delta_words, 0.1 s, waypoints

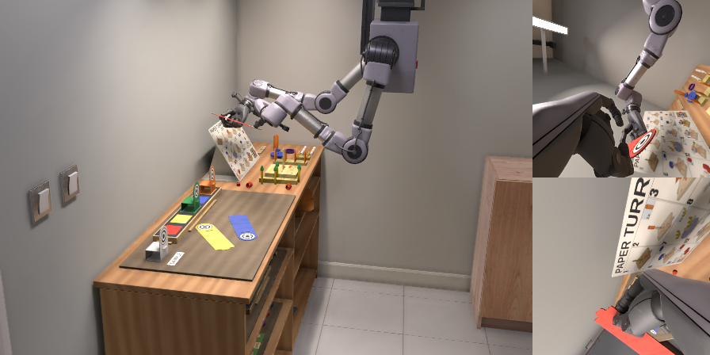R -181 569 2599, -46 -25 -85, -30 95 -12, 0, tips 15 40 124, 21 51 126, 5 51 125, -12 43 56, -28 40 51. L -36 551 2462, -50 61 61, -16 63 -76, 14, tips 16 -26 108, 23 -68 109, 5 -43 74, -11 -40 66, -27 -38 59. Base. Camera 853, 0 31 95, 100 0 0

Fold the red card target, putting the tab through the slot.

R right 12 down 8 away 19 tipnear 14 cw 4 tipright 2t505531484i498481491m500486492r500500500l500499501 L right 14 up 14 away 11 tipaway 13 ccw 2 tipleft 4 close 4t500498500i499504500m500500500r500500500l500500500 B500499500
